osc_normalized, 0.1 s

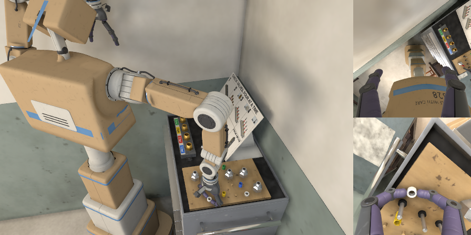R 11 -566 11, 0 0 -100, 42 91 0, 18, tips 0 -18 129, 0 16 129. L 295 60 535, 0 0 -100, 0 -100 0, 126, tips 0 75 146, 0 -74 147. Base. Camera -552 -729 941, 69 36 -63, 42 -91 -6

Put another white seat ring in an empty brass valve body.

[0.000, -0.002, 0.003, 0.000, 0.000, 0.000, 0.78, 0.000, 0.000, 0.000, 0.000, 0.000, 0.000, 0.000, 0.000, 0.000, 0.000, 0.000, 0.000, -1.00, 0.000, 0.000, 0.000, 0.000, 0.000, 0.000, 0.000, 0.000, 0.000]
